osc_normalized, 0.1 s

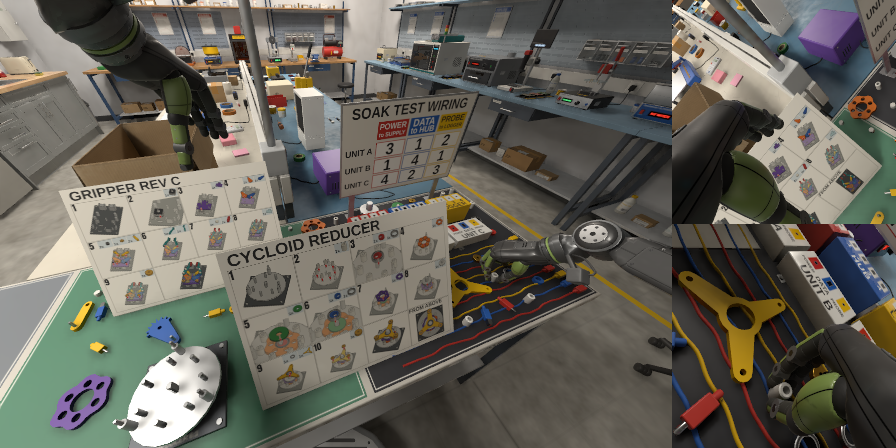R 464 -424 896, -1 -1 -100, 65 76 -1, 7, tips 15 34 125, 25 55 125, 6 56 125, -9 40 61, -21 40 55. L 448 203 1264, 0 0 -100, -100 0 0, 96, tips 15 12 123, 21 -106 124, 4 -106 125, -13 -107 122, -28 -104 102. Base. Head 0 41. Camera 106 -1 1401, 75 0 -66, 0 -100 0

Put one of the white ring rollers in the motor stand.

[0.000, 0.000, 0.082, 0.000, 0.000, 0.000, 1.00, 0.000, 0.000, 0.000, 0.000, 0.000, 0.000, 0.000, 0.000, 0.000, 0.000, 0.000, 0.000, 0.000, 0.000, 0.000, 0.000, 0.000, 0.000, 0.000, 0.000, 0.000, -1.00, 0.000, 0.000, 0.000, 0.000, 0.000, 0.000, 0.000, 0.000, 0.000, 0.000, 0.000, 0.000, 0.000, 0.000, 0.000, 0.000, 0.000, 0.000, 0.000, 0.000]
